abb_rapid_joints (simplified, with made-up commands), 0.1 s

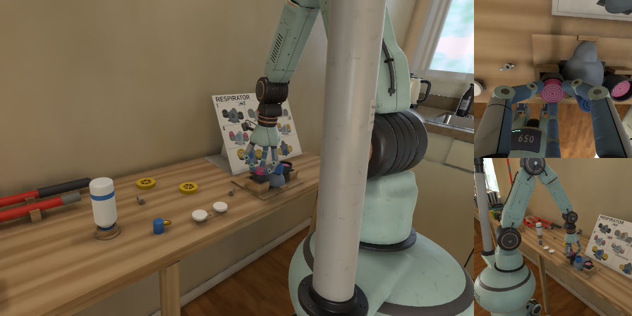R joints 16 14 132 5 23 96, 328 -103 80, 4 -2 -100, -45 -90 0, 33, tips 0 -25 145, 21 12 145, -21 12 145. Torso joints 254. Base. Camera -208 497 438, 68 -62 -38, -65 -76 8
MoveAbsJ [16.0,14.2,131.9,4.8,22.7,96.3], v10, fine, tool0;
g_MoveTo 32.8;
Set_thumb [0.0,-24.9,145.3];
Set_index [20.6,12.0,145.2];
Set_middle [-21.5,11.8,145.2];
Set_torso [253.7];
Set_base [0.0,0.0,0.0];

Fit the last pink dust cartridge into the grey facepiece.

MoveAbsJ [16.0,14.1,131.9,4.8,22.8,96.3], v10, fine, tool0;
g_MoveTo 18.0;
Set_thumb [0.0,-21.9,144.3];
Set_index [16.6,10.0,144.2];
Set_middle [-16.5,9.8,144.2];
Set_base [-0.1,0.0,0.0];
